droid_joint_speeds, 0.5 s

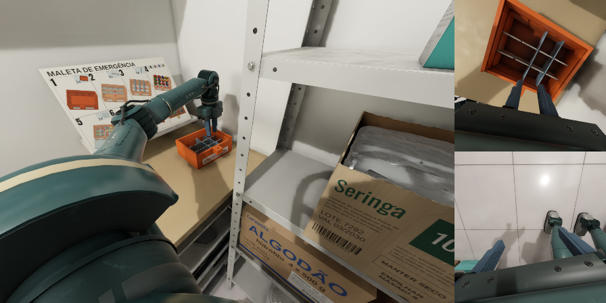R joints -58 4 9 82 -158 25 -39, -104 -301 478, -1 0 -100, -31 95 0, 110. L joints 78 65 -62 60 -103 101 -84, 485 563 969, 1 1 -100, 97 23 1, 31. Torso joints 369. Base. Head 46 35. Camera 91 62 1313, 57 58 -58, 72 -70 0

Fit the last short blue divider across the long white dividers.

[0.00, 0.00, 0.00, 0.00, 0.00, 0.00, 0.00, 0.00, -0.35, 0.84, 0.06, 1.12, 0.45, -0.18, 1.88, 0.72, 0.000, 0.000, 0.000, 0.000, 0.00, 0.00]
